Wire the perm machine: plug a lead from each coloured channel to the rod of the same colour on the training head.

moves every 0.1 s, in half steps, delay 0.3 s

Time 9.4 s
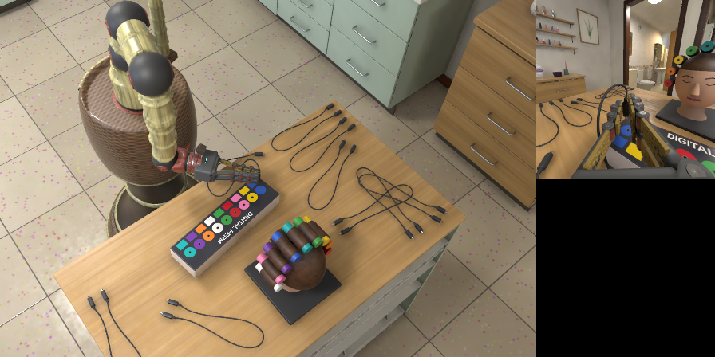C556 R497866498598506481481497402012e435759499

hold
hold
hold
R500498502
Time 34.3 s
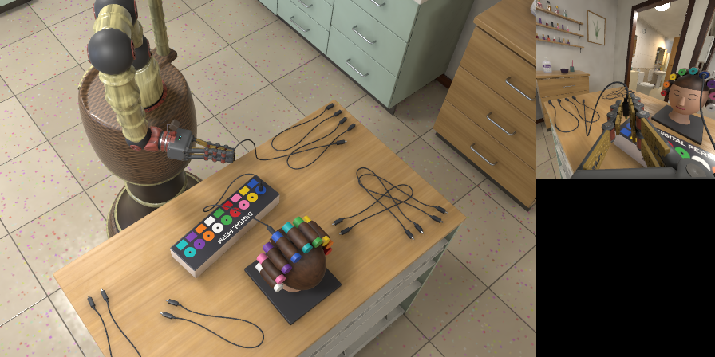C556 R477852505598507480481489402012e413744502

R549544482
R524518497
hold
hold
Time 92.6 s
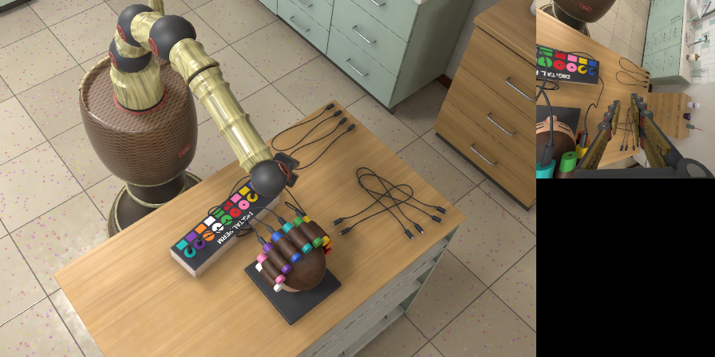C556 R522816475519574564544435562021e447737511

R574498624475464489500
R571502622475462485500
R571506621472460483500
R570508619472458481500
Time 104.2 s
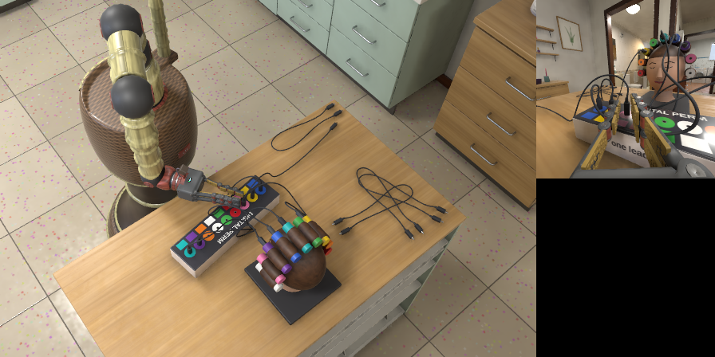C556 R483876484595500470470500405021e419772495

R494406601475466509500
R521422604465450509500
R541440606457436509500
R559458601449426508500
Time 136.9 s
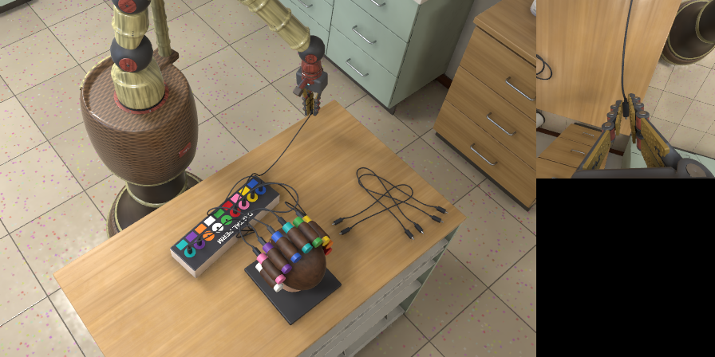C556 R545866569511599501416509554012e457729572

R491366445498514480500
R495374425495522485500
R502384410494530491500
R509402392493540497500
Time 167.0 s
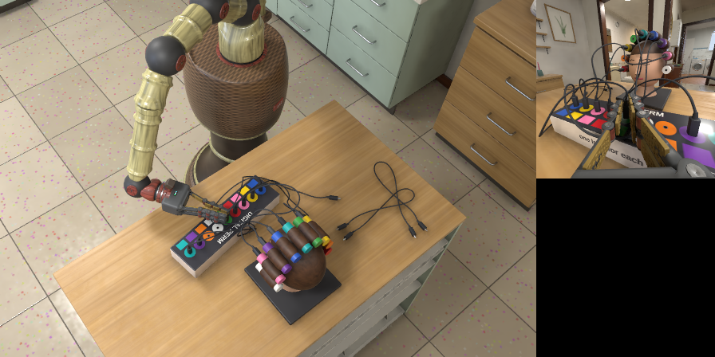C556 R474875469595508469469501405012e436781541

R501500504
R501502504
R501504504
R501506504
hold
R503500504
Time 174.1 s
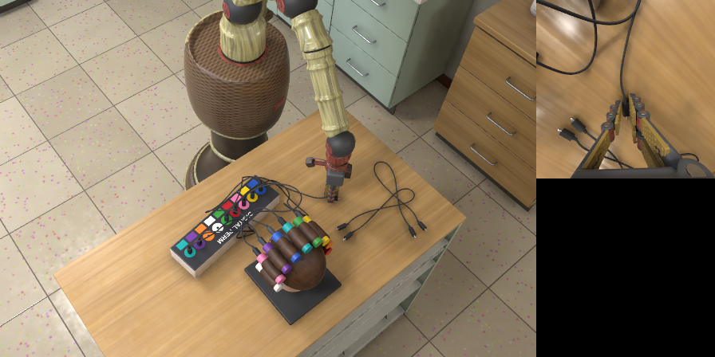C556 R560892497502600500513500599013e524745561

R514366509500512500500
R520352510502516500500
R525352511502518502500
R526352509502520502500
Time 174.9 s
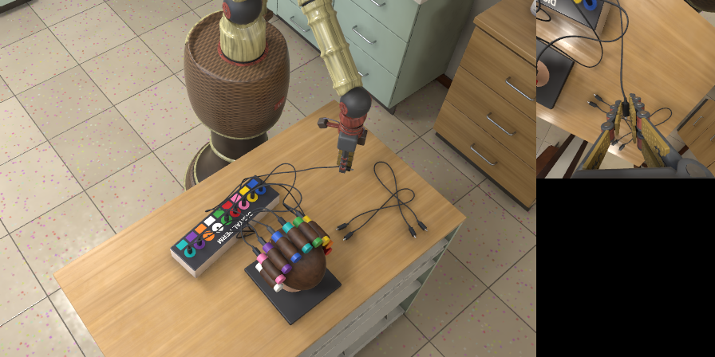C556 R565848499502600499530500595013e517726577

R458366463495526507500
R431386442494528509500
R410408428492528510500
R394436419490526510500
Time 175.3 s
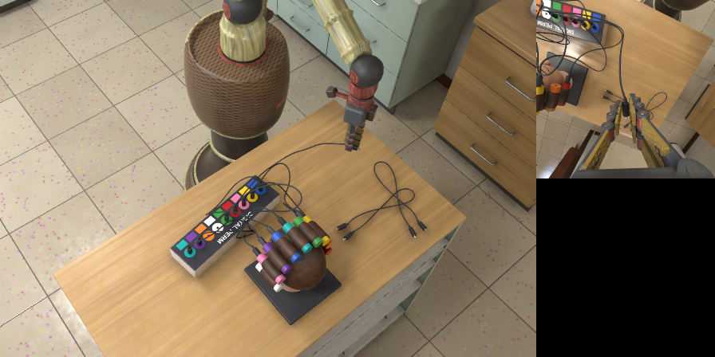C556 R565819497499600497545503589013e513717584

R389460412488524511500
R386494410486524511500
R393524411486524511500
R404562419486522511500
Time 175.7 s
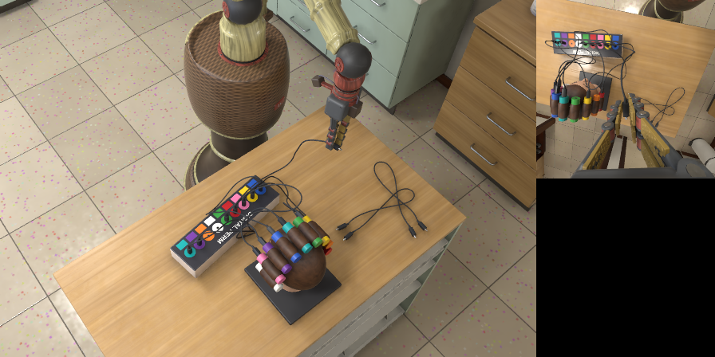C556 R550803484494600493559510580012e508715583

R422588424486518511500
R441608428487516509500
R460610434489514506500
R478592449
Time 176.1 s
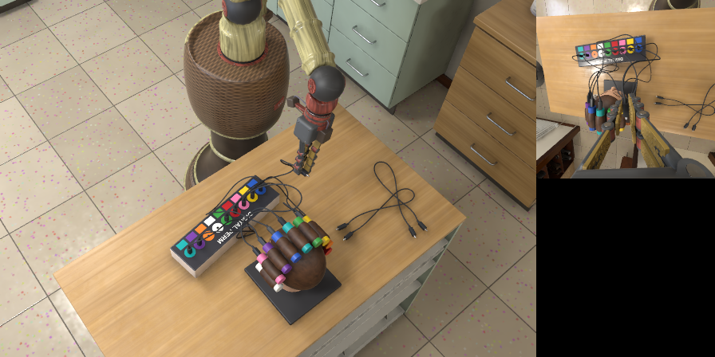C556 R526810465485598486571521567012e505719574

R491564467
R499530486
hold
hold
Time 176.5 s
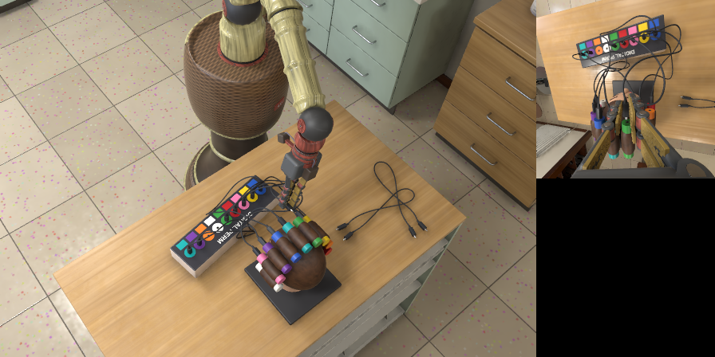C556 R519829453480596483575526561012e505729562

hold
hold
hold
hold
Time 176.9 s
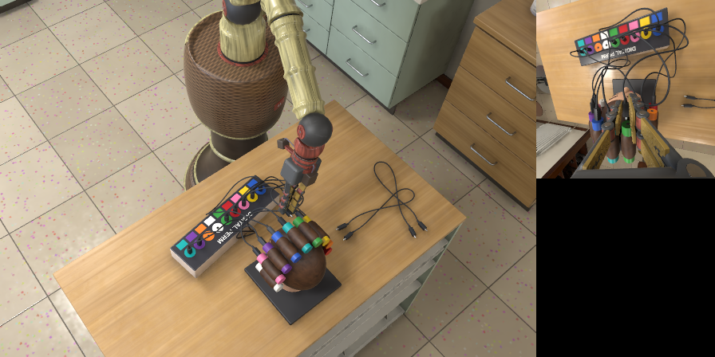C556 R519833451480596482575527560012e506731560

R498496502
hold
hold
R504496501500502502500
R510496500
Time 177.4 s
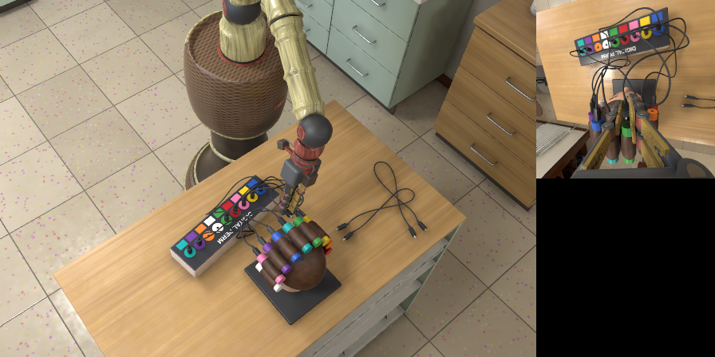C556 R519833451480596482575527560012e506732559

R512496500502502502500
R508494498
R505496497
R505496493
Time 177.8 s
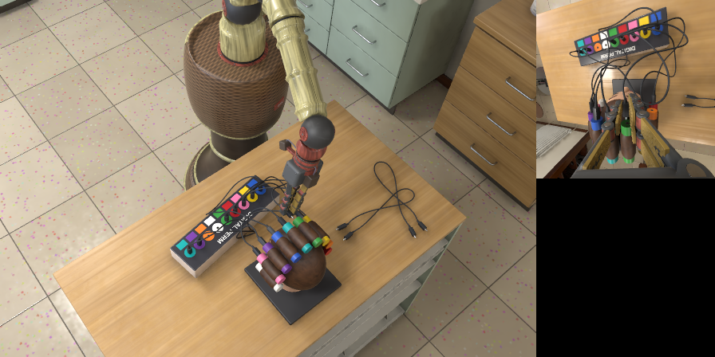C556 R521833450479596483575528560012e506732558

R509496492
R508496490
R510498488
R510496488
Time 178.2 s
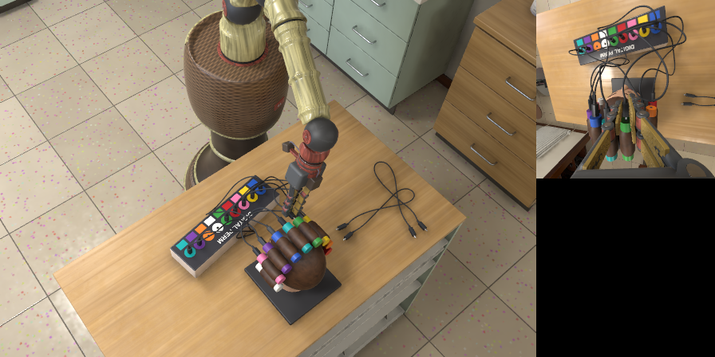C556 R522833449478596484575527560012e507734557

R510496488
hold
R502496498
R497496505
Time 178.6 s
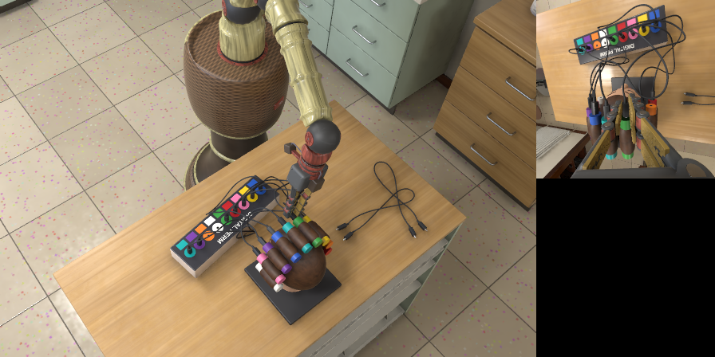C556 R523833448478596485575527560012e509736555

hold
R497496505
hold
hold
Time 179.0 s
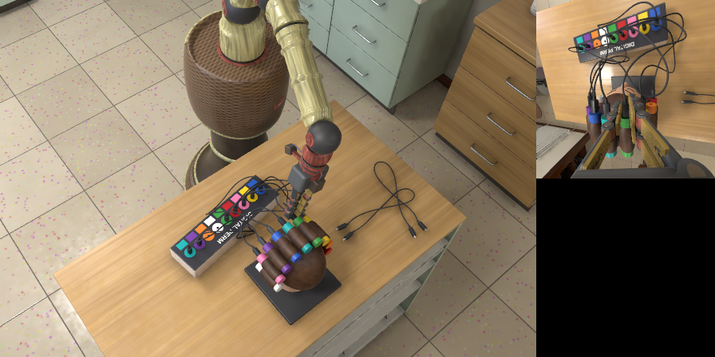C556 R523833447478596484575527560012e509736555

R498496502
R498496502498500500510
R498496502498500500509
hold
R498496502500500500500
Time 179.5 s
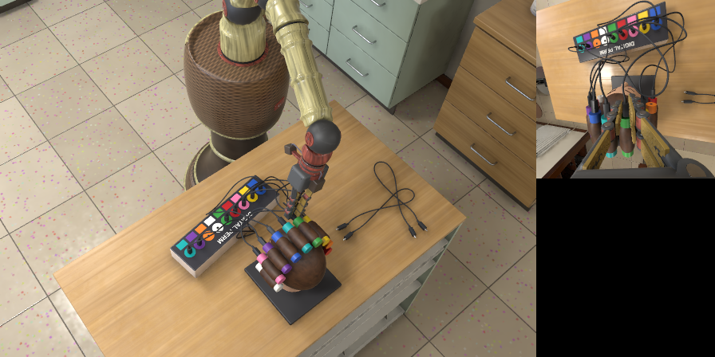C556 R523833447479596483575527560012e508735555

hold
hold
R502490508
R509464527
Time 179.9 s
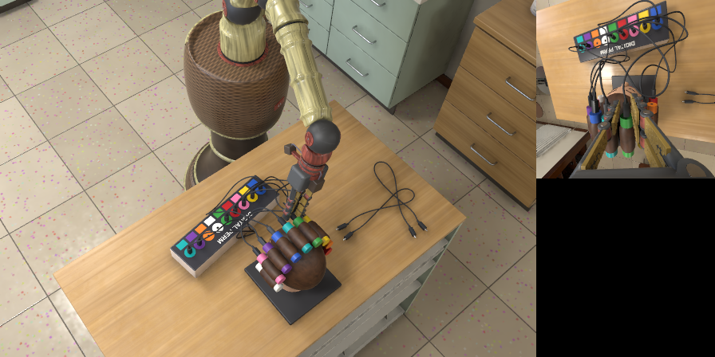C556 R523833447478596483575528560021e508735556

R522440549500500498500
R560450574501498496500
R595482587505500495500
R621516586507502495500
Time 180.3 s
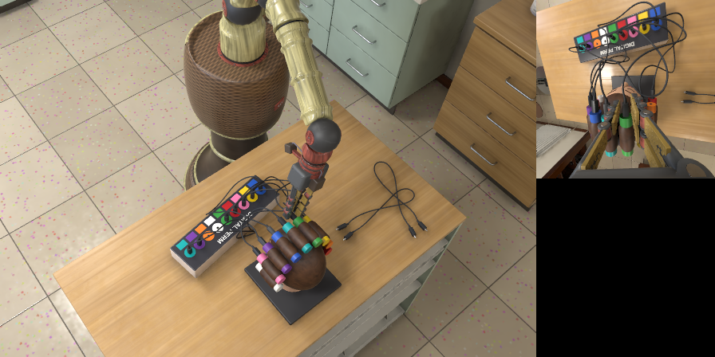C556 R524831448478596483575527560021e508734557

R629532572509504492500
R630544558508506490500
R629550544508510490500
R631560531506514489500
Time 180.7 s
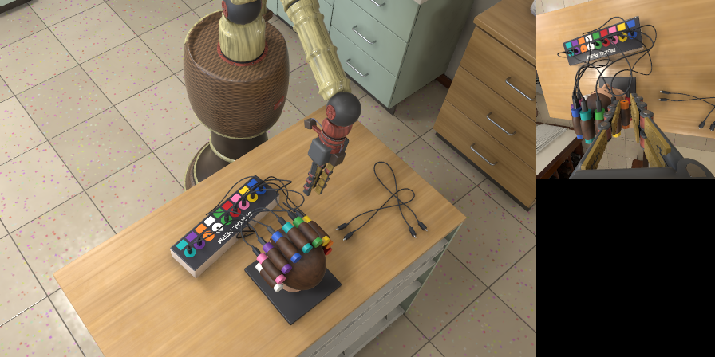C556 R537825462481597484576525560021e513727567

R632566519504516489503
R630570509504518487500
R628572499504518487500
R625576494501518485500
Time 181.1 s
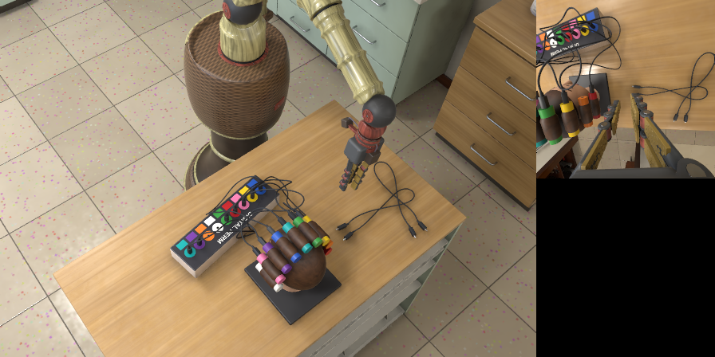C556 R564834472485598490580518557021e525734565

R620578490499518486500
R617580491499518486500
R612584490499516486500
R598598493500514488500
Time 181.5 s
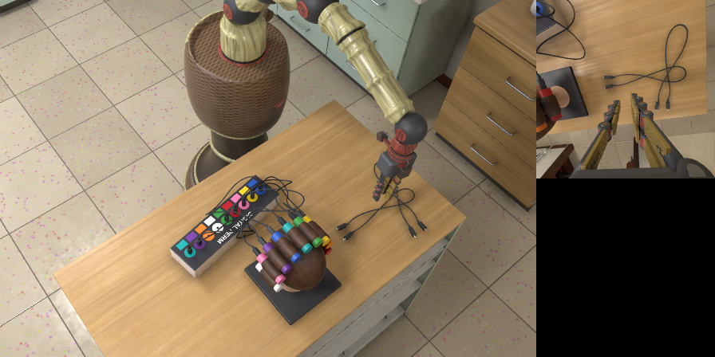C556 R593851472492600494588510546021e539749558

R576606495500512490500
R544594497
R516568499499504494500
R498534502499502496500
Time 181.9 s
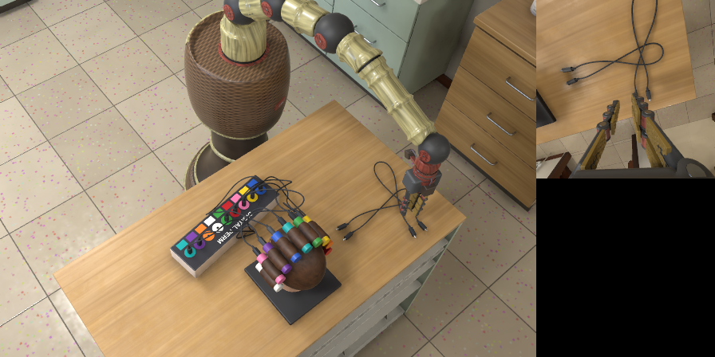C556 R616868470499600495594503535024e551770552

hold
hold
hold
hold
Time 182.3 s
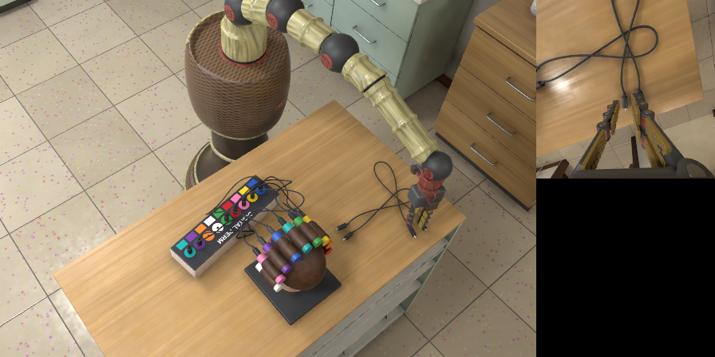C556 R622884469501600495595500532024e555782550

R498516502
R497532505500498500500
R495536507
R498522502500498500476
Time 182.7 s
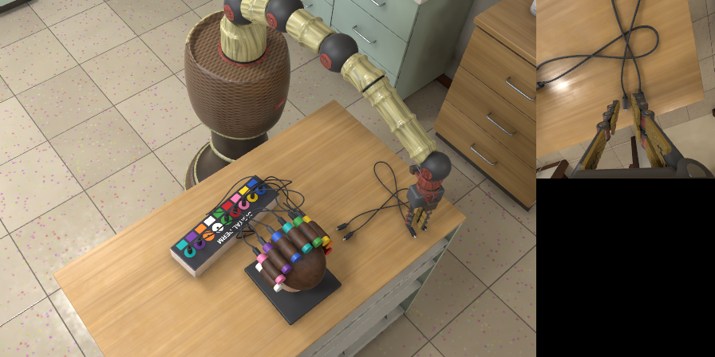C556 R622884469502600495595500532024e555783550

R498510502
R497506505
hold
hold
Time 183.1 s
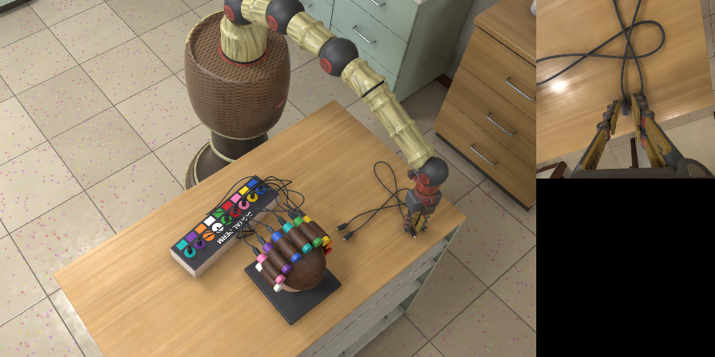C556 R622890469502600496595500533024e555787549

R498496502
hold
hold
hold
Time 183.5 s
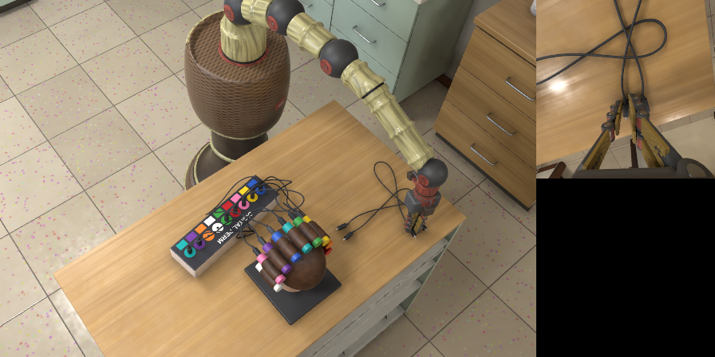C556 R621892469502600496594500533013e555787549

hold
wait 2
R495494505
hold
R497494505
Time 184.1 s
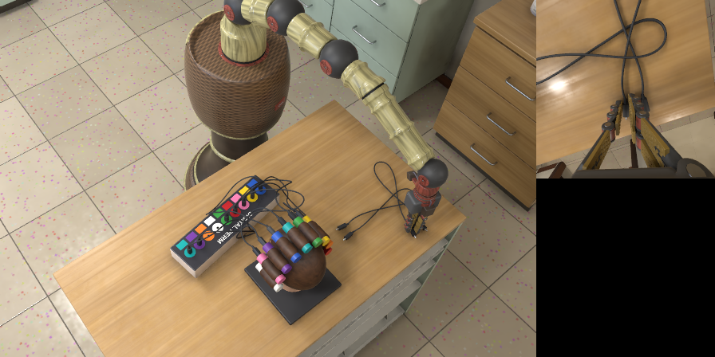C556 R621892469502600496594500533012e555788549

R499496504
hold
hold
R497466505500502498500
R493434507499502496500
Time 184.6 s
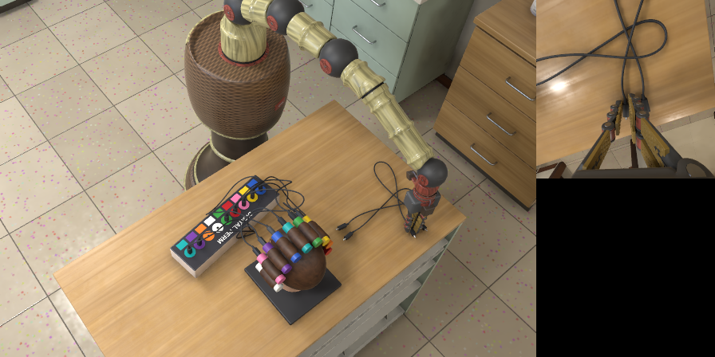C556 R621891469502600496594500533012e555787549

R480396514500506492500
R463382528504508487500
R452374536505512483500
R445374540506514480500
